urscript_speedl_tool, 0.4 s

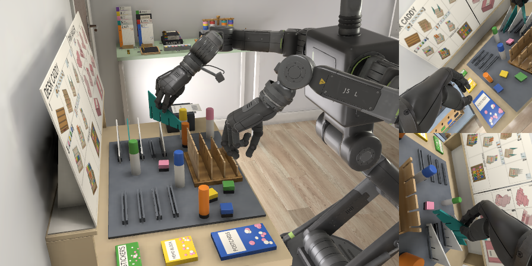R -122 483 1190, -39 89 25, -62 -6 -78, 0, tips 15 39 124, 23 53 126, 6 53 125, -10 44 56, -22 42 50. L 90 437 799, 0 100 0, 100 0 -6, 14, tips 15 -32 125, 23 -62 125, 6 -61 126, -10 -40 66, -21 -39 59. Base. Camera 676, -1 44 90, 100 2 0

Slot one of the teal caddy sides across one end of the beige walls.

speedl(in_tool([0.118, 0.015, -0.059, -0.34, 0.06, -0.62]), a=5) # right
rq_move(255) # right
set_thumb([0.000, 0.000, 0.000]) # right
set_index([0.000, 0.000, 0.000]) # right
set_middle([0.000, 0.000, 0.000]) # right
set_ring([0.000, 0.000, 0.000]) # right
set_little([0.000, 0.000, 0.000]) # right
speedl(in_tool([0.000, 0.000, 0.000, 0.00, 0.00, 0.00]), a=5) # left
rq_move(218) # left
set_thumb([0.000, 0.000, 0.000]) # left
set_index([0.000, 0.000, 0.000]) # left
set_middle([0.000, 0.000, 0.000]) # left
set_ring([0.000, 0.000, 0.000]) # left
set_little([0.000, 0.000, 0.000]) # left
set_base([0.000, 0.000, 0.000])
